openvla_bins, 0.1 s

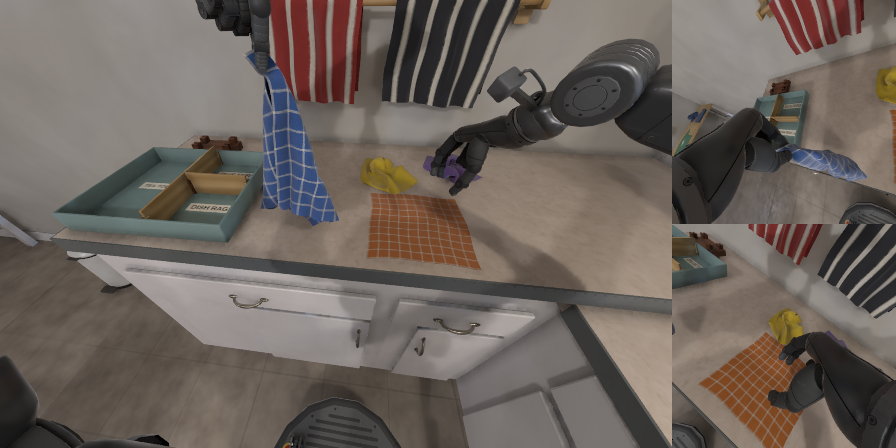R 222 -90 449, -25 72 65, -15 -69 71, 50, tips 15 14 124, 23 79 125, 6 79 126, -10 40 66, -21 39 60. L -93 -205 278, 0 72 70, 52 59 -61, 0, tips 12 -41 124, 17 -53 126, 6 -45 63, -10 -43 56, -22 -42 51. Base. Head 8 42. Camera 428, -1 -72 -69

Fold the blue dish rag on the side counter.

127 128 128 128 131 126 134 128 128 128 128 128 128 128 128 128 128 128 128 128 128 128 128 129 127 128 118 119 0 128 128 128 128 128 128 128 128 128 128 128 128 128 128 128 128 128 128 128 128
